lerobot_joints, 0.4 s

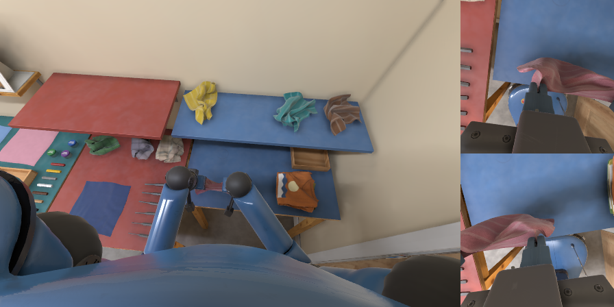R joints -43 -4 115 -10 -95 42, 386 21 1010, 32 6 -95, 0 -100 -7, 3. L joints -8 -18 127 1 -91 9, 385 167 1010, 31 -7 -95, 0 -100 7, 3. Torso joints 842. Base. Camera 98 7 1753, 51 6 -86, 11 -99 0
{"right_j1.pos": -43.5, "right_j2.pos": -3.7, "right_j3.pos": 114.7, "right_j4.pos": -10.0, "right_j5.pos": -94.7, "right_j6.pos": 41.6, "right_grip.pos": 3, "left_j1.pos": -8.0, "left_j2.pos": -17.6, "left_j3.pos": 127.2, "left_j4.pos": 1.4, "left_j5.pos": -90.9, "left_j6.pos": 8.8, "left_grip.pos": 3, "t1.pos": 842.4, "forward.pos": 0.0, "left.pos": 0.0, "turn_left.pos": 0.0}

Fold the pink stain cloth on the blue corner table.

{"right_j1.pos": -41.2, "right_j2.pos": -2.7, "right_j3.pos": 106.7, "right_j4.pos": -10.9, "right_j5.pos": -85.4, "right_j6.pos": 40.7, "right_grip.pos": 1, "left_j1.pos": -7.3, "left_j2.pos": -15.6, "left_j3.pos": 118.8, "left_j4.pos": 1.5, "left_j5.pos": -82.1, "left_j6.pos": 8.2, "left_grip.pos": 0, "t1.pos": 842.4, "forward.pos": 0.1, "left.pos": 0.0, "turn_left.pos": 0.0}
